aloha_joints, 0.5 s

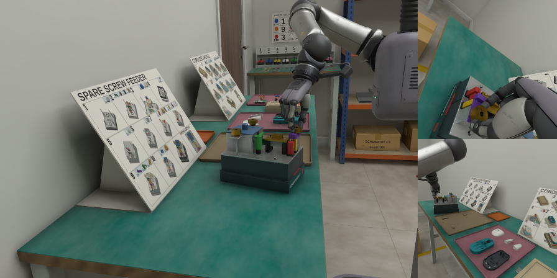R joints 121 11 77 121 -101 -49 65, 324 178 133, -1 -1 -100, 56 83 -1, 10, tips 12 24 104, 13 55 105, 5 38 53, -8 36 47. Torso joints 690. Base. Camera 299 1001 369, 27 -91 -30, -96 -27 -6
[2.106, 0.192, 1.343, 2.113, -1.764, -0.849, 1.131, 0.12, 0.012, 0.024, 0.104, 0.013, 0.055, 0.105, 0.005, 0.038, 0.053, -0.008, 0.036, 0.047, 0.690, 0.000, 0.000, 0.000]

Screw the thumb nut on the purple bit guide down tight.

[2.228, -0.078, 1.368, 2.025, -1.697, -1.303, 1.998, 0.00, 0.014, 0.040, 0.100, 0.016, 0.038, 0.100, 0.005, 0.038, 0.053, -0.008, 0.036, 0.047, 0.691, 0.000, 0.000, 0.000]
